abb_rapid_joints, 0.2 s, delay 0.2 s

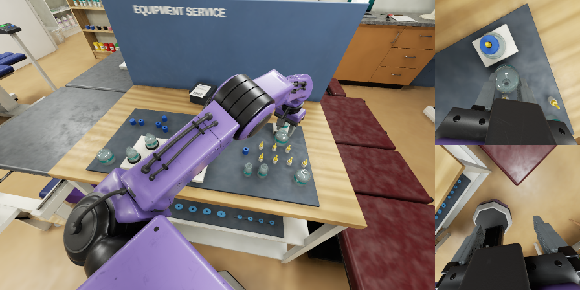R joints 137 73 66 120 -23 -127 96, 401 -301 212, 0 0 -100, -8 -100 0, 94. L joints 120 -13 -13 54 39 -66 8, 694 188 80, 21 -2 -98, -10 -100 0, 40. Torso joints 694. Base. Head 41 48. Camera 110 52 569, 51 44 -74, 65 -76 0
T_ROB_R: MoveAbsJ [136.9,72.8,65.7,119.6,-23.1,-127.3,95.6], vmax, fine, tool0;
T_ROB_R: g_MoveTo 94.0;
T_ROB_L: MoveAbsJ [119.6,-13.3,-13.3,53.8,39.5,-65.6,8.5], vmax, fine, tool0;
T_ROB_L: g_MoveTo 40.2;
Set_torso [694.5];
Set_base [0.0,0.0,0.0];
Set_head [40.8,47.7];

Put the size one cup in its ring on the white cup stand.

T_ROB_L: MoveAbsJ [119.5,-13.3,-13.3,54.0,39.4,-65.1,8.5], vmax, fine, tool0;
